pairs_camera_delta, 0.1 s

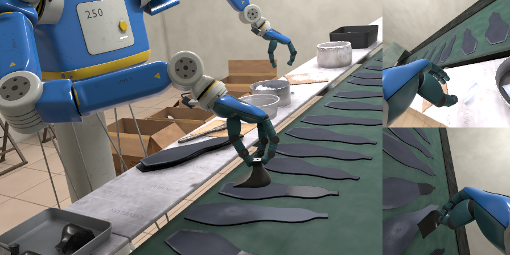R 127 62 932, 19 98 -7, 98 -19 5, 5, tips 15 36 124, 21 49 122, 4 62 125. L 345 -245 1785, 13 94 31, -99 14 -3, 44, tips 15 -18 124, 21 -76 125, 4 -77 125. Base. Camera 479, -13 -94 -31

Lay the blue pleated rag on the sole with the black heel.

R: position x=+3 y=+22 z=+6 rotation rx=+0.0 ry=-0.4 rz=+0.0 grip=-5 thumb thumb_x=-2 thumb_y=+19 thumb_z=-7 index index_x=+0 index_y=-2 index_z=-1 middle middle_x=+1 middle_y=-16 middle_z=-8 | L: position x=+3 y=+20 z=-1 rotation rx=-0.6 ry=-4.7 rz=-1.5 grip=+1 thumb thumb_x=+0 thumb_y=+0 thumb_z=+0 index index_x=+0 index_y=-1 index_z=+0 middle middle_x=+0 middle_y=+0 middle_z=+0 | base forward=+0 left=+0 turn_left=+0.0
